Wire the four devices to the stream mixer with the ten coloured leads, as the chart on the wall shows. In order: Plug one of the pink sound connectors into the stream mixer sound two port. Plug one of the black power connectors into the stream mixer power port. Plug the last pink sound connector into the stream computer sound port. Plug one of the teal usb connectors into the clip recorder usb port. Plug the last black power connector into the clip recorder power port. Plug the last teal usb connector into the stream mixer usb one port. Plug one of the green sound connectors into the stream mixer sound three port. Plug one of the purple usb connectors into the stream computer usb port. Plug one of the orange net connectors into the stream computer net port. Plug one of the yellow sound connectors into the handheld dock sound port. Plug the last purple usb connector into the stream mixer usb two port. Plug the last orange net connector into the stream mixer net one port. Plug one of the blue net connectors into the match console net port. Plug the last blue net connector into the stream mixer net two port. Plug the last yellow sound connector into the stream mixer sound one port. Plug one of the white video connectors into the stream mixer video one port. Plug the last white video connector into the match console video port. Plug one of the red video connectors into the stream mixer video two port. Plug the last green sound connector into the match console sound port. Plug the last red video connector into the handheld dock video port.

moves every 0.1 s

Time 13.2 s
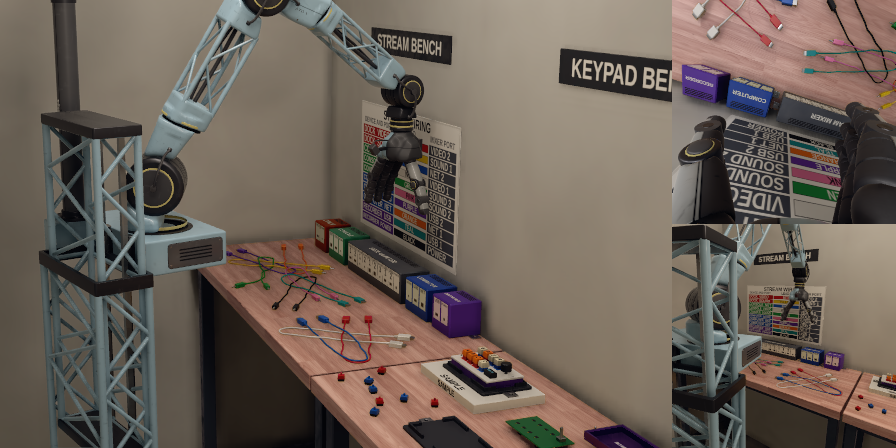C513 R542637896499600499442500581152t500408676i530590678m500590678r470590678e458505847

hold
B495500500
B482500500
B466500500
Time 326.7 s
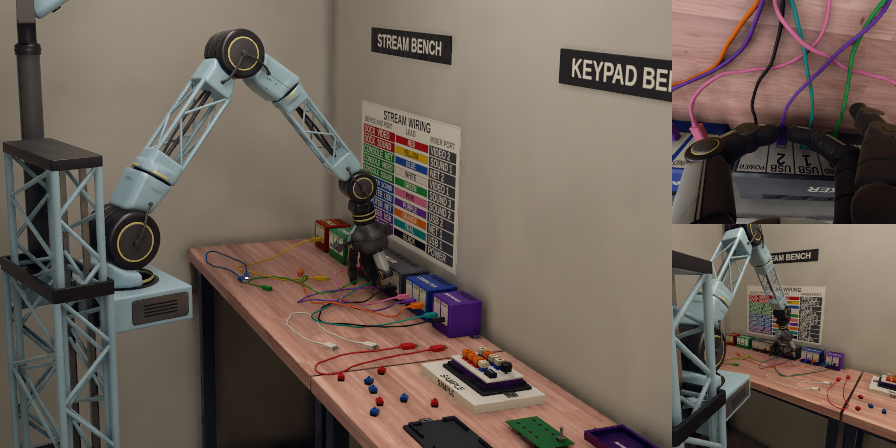C513 R530696907520597509460500592010t500481659i530594676m500514661r470595676e441544871

R498500500499501501500t500496500m500504500
R497501500499501502500t500497500m500504500r500503499
R496501500500501503500t500499500
R496501500500501503500i500512494m500502499r500513493
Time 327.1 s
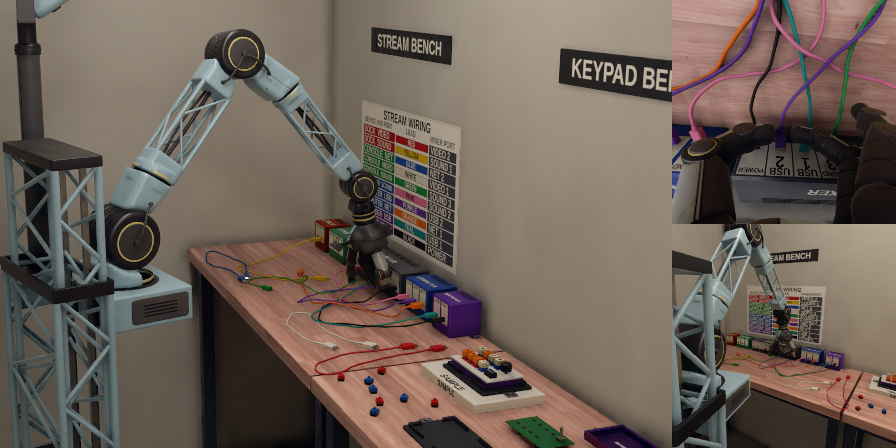C513 R528696907518598509461499592016t500478659i530596675m500518661r470599675e441544872

R496501499t500502499i500520489m500500499r500517490
R496501500499500502500r500516490
Ri500517489r500514490
Ri500511491r500511491
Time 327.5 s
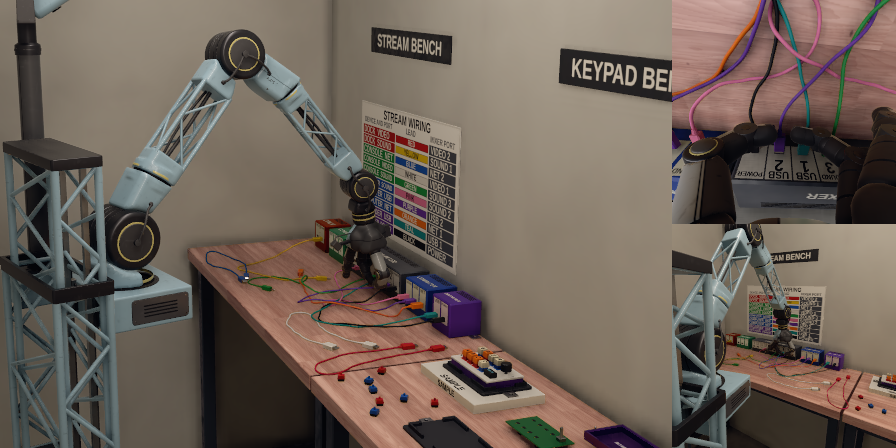C513 R527696907516598508461499592015t500480658i530618662m500518661r470618662e441545872

Ri500508493
Rt500503500i500505496m500496499r500504496
Rt500505500m500494499
hold
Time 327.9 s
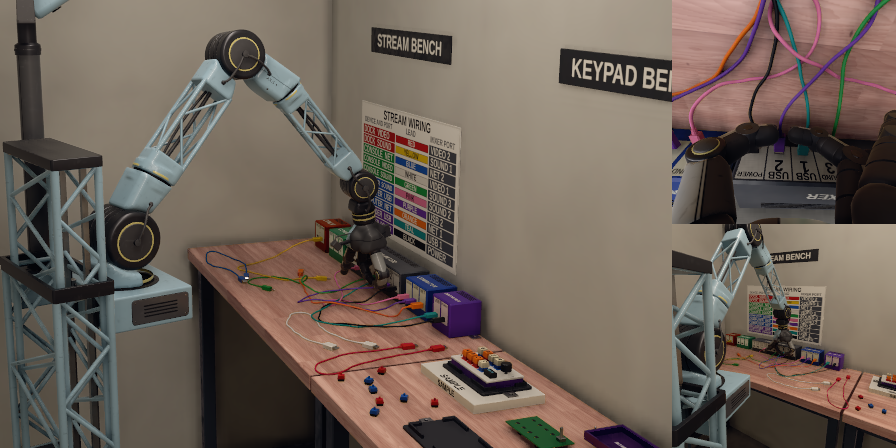C513 R527696907515599508461499592010t500482658i530626656m500515660r470621661e441545872

Rt500504500m500495500
Rt500504500m500495500
Rt500504500m500495500
Rt500504500m500496500
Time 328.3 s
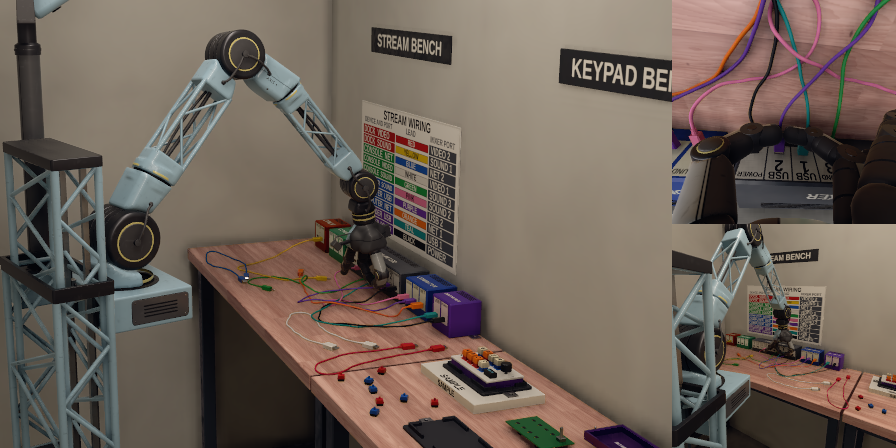C513 R527696907515599508461499592000t500487658i530625657m500508660r470620661e441545872

Rt500504500m500497500
R501500500t500505500m500495500
R503500501m500494500
R504500502t500505499
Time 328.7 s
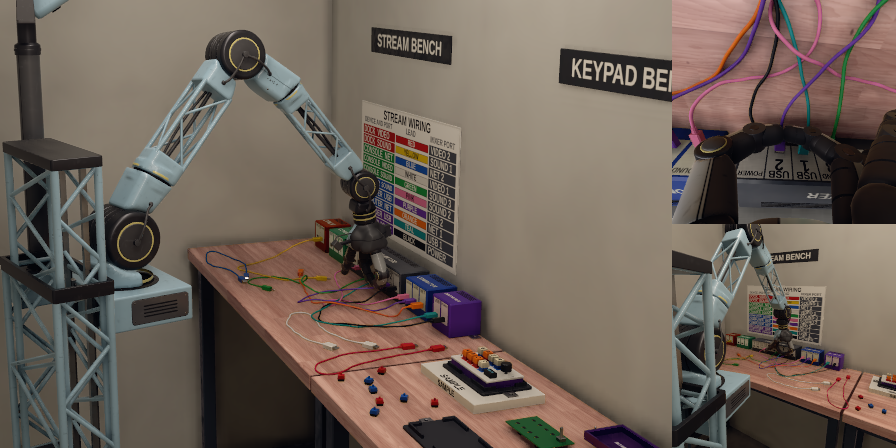C513 R528696907515599508461499592000t500489660i530625657m500508662r470620661e441545872

R504500502t500506498m500495498
R505499502
R507499503t500503497i500499501m500493496r500503497e501503504
R508499504t500505496i500496504m500490494r500500499
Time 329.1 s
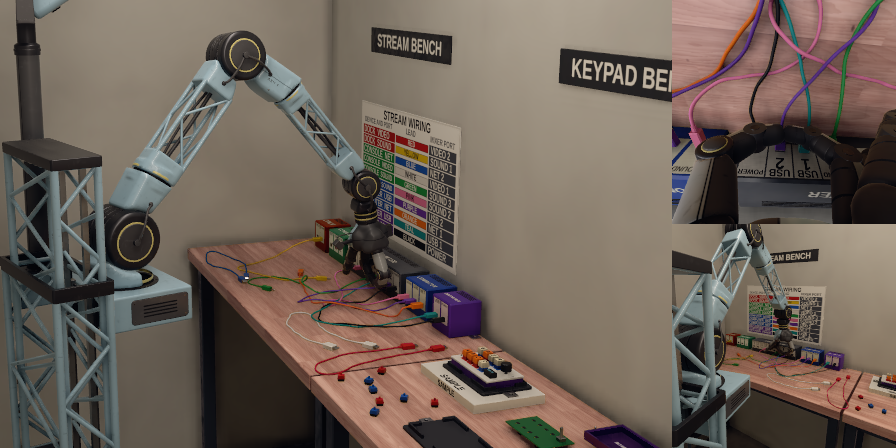C513 R529696908515599507462499592000t500489659i530625657m500507662r470620661e442545873

R508500504t500506495i500492506m500488493r500497502
R508500503i500491507r500495504
Ri500492506r500495504
Rt500506497i500492506r500497502
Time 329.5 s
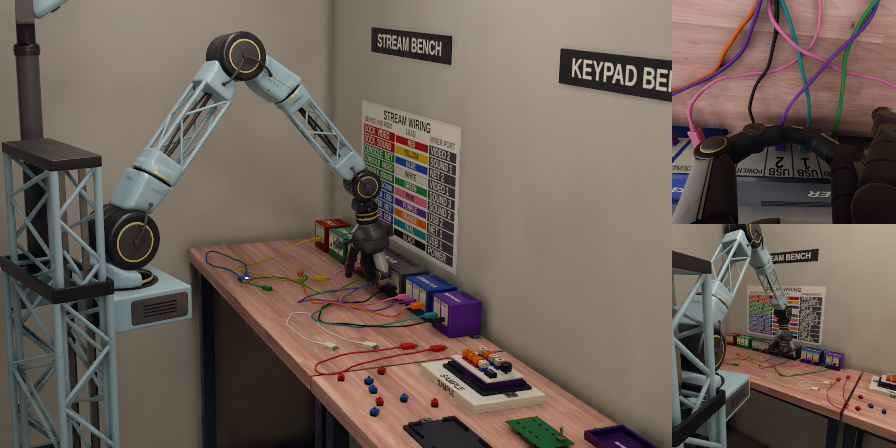C513 R529696908515599507462499592000t500489658i530615665m500507661r470611668e442546873

Ri500492505r500497502
Ri500492505
Ri500492505r500497502
Ri500492505r500497502
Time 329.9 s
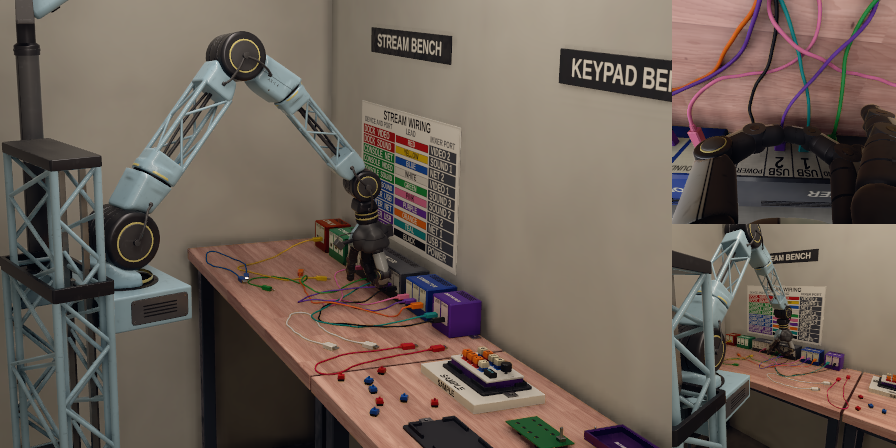C513 R529696908515599507462499592000t500489658i530605671m500507661r470608670e442546873

Ri500492505
Ri500494503
hold
hold
Ri500497501
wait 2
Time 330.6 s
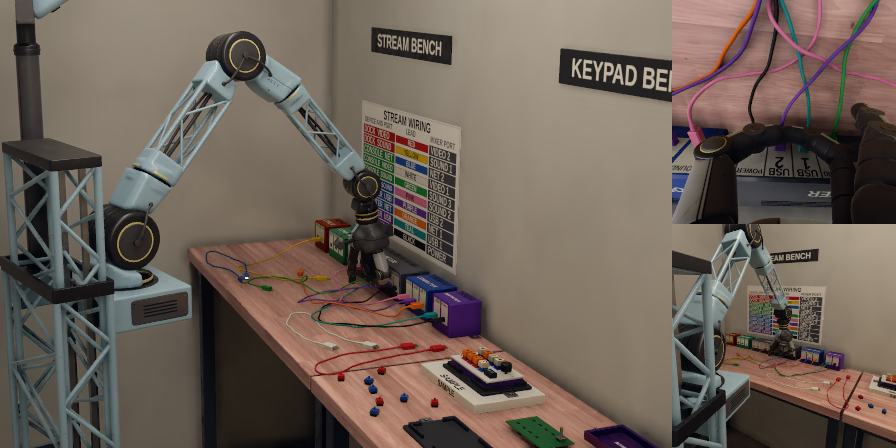C513 R529696908515599507462499593000t500489658i530595676m500507661r470606671e442546873

R509500503
R509500504
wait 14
R510500504
hold
hold
hold
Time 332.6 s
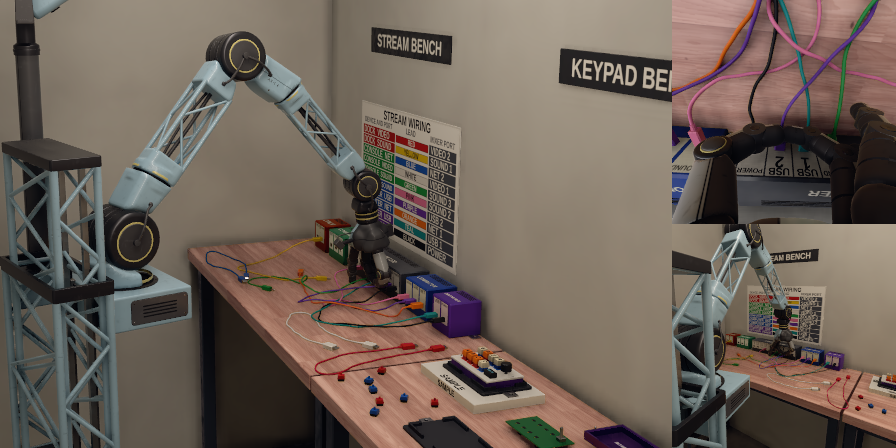C513 R529696908515599507462499593000t500489658i530595676m500507661r470606671e442546873

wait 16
R509500504
R507500503t500504498i500503498m500492495r500502499
R505500502t500499499i500515492m500499497r500509494
R503500501t500494500i500517490m500507499r500513490
